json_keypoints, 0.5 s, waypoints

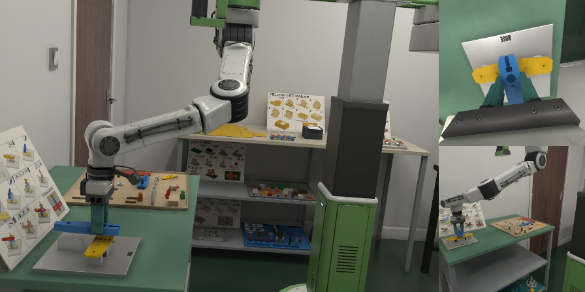R 646 432 84, 1 0 -100, 0 100 0, 35. Base. Camera 383 1546 528, -2 -98 -20, -100 0 7
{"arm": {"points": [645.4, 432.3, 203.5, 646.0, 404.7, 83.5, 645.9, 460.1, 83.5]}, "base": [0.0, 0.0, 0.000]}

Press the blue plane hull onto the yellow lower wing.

{"arm": {"points": [646.6, 431.9, 189.1, 647.3, 421.9, 69.1, 647.2, 441.9, 69.1]}, "base": [-0.1, 0.3, 0.000]}
